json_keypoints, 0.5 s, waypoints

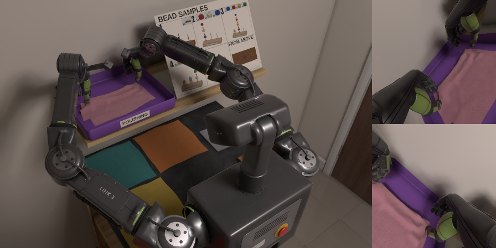R 669 -10 404, 9 2 -100, 99 13 9, 35, tips 15 22 125, 21 72 126, 4 72 125, -12 72 122, -27 74 109. L 639 181 399, 3 -3 -100, -93 36 -4, 25, tips 15 -27 124, 21 -66 125, 4 -67 125, -12 -66 122, -28 -69 109. Base. Camera -353 470 1119, 62 -44 -65, -57 -82 2
{"right": {"points": [658.3, -12.0, 523.7, 641.8, -13.5, 401.7, 696.3, -6.4, 406.7], "thumb": [15.2, 21.8, 124.7], "index": [21.0, 72.1, 125.6], "middle": [4.0, 71.9, 125.1], "ring": [-12.3, 72.4, 121.7], "little": [-27.3, 74.3, 108.9]}, "left": {"points": [635.1, 184.4, 519.1, 618.3, 189.2, 398.3, 659.9, 173.0, 400.1], "thumb": [15.0, -27.2, 124.3], "index": [20.7, -66.3, 125.5], "middle": [3.9, -67.3, 125.1], "ring": [-12.4, -66.3, 121.6], "little": [-27.7, -69.0, 109.4]}, "base": [0.0, 0.0, 0.000]}

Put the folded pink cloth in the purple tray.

{"right": {"points": [658.7, -12.2, 522.9, 641.3, -14.1, 400.9, 697.1, -6.8, 405.8], "thumb": [15.3, 21.3, 124.7], "index": [20.9, 72.1, 125.6], "middle": [4.3, 72.5, 125.2], "little": [-27.6, 73.9, 109.2]}, "left": {"points": [619.3, 179.6, 489.0, 598.8, 185.8, 369.9, 628.3, 172.6, 368.5], "thumb": [15.8, -36.3, 122.6], "index": [20.7, -60.4, 125.0], "middle": [3.9, -61.0, 124.7], "ring": [-12.4, -62.6, 121.6], "little": [-27.6, -65.3, 109.4]}, "base": [-0.3, -0.4, 0.000]}
